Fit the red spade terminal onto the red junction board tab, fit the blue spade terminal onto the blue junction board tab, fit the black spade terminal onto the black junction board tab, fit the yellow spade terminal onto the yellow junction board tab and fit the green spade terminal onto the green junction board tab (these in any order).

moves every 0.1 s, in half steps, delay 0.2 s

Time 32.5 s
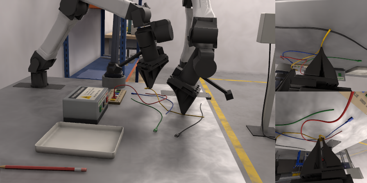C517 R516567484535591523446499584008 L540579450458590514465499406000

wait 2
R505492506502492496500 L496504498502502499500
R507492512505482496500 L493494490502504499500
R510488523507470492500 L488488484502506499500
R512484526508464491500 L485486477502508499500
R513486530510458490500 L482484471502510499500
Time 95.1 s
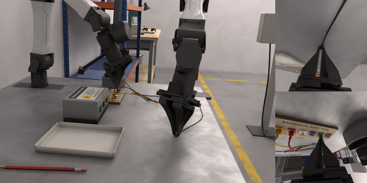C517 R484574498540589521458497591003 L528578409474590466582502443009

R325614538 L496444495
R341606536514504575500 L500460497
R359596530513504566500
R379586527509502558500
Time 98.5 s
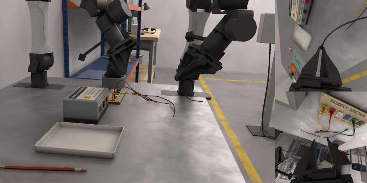C517 R494552472556581483470538588032 L530544433437577490574564520009

R571444408460510490500 L488484527528474526500
R574448413459510489500 L486488521528476526500
R570454421457512490500 L485496517527480525500
R566462432460510490500 L484502512524484522500
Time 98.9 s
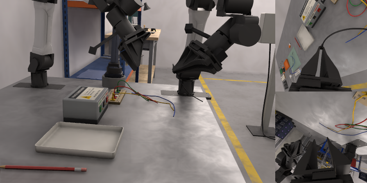C517 R507542455559570460479561576032 L528541439426567491557569544009

R559474449467508493500 L481504512518490517500
R552484463478504494500 L479504509514496512500
R540494477 L486504505508500507500
R530500487
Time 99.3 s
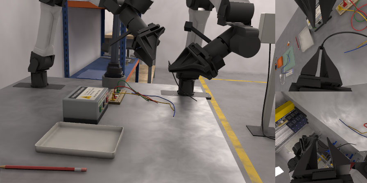C517 R516537446560559445486575565032 L525541440420560493548569554009

R521502494
hold
hold
hold
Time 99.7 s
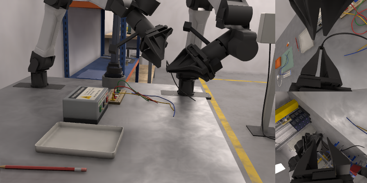C517 R520537444560557444487576563032 L524541441419559495547569556009

R516502495496500501488
R525506493496502501500 L498500501500500500500
R528508494496502501500
R524506495496502501500
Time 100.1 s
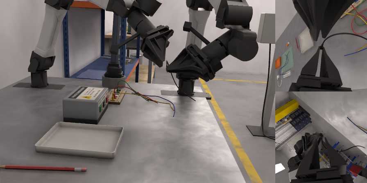C517 R522538444559557443486577562020 L524541441420559494547569556009

R516502495
hold
hold
R504500499499500498488
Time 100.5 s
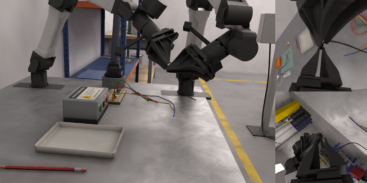C517 R524539443558556441487578561020 L524541441419559495547569556009

hold
hold
hold
R506502501
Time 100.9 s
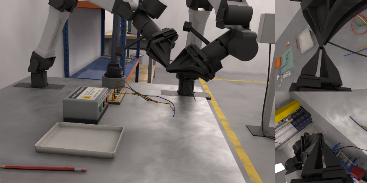C517 R524539443559556441487578561007 L524541441419559495547569556009

R510504500500500500500
R513506497
R510504497500500500500
R509502498 L497498502
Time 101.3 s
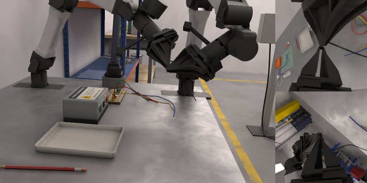C517 R525540443558556442487578561006 L524541441420559495547569556009

R509500495499500498500 L492492509502502503500
R514502492499498496500 L485488514506502505500
L485486517508502507500
R515502496
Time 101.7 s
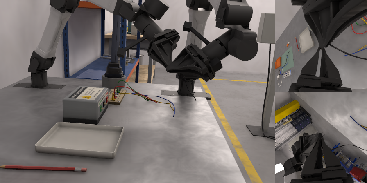C517 R526539442558556441487578561006 L524541441419559495547569555009

R514502495499498496493
hold
R512502496
hold
